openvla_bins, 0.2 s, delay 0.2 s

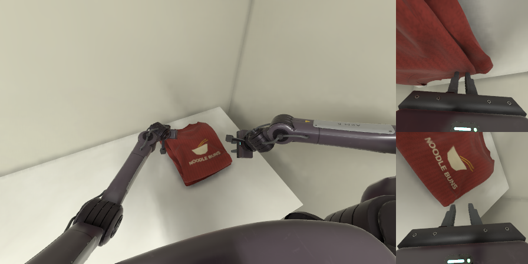R 168 69 690, -21 21 96, 5 -97 22, 30. L -157 19 849, 5 10 99, -100 -7 6, 14. Base. Head -15 50. Camera 1537, 0 -64 -77

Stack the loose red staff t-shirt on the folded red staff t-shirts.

128 128 128 128 128 128 69 121 128 113 126 132 132 48 128 128 128 128 128
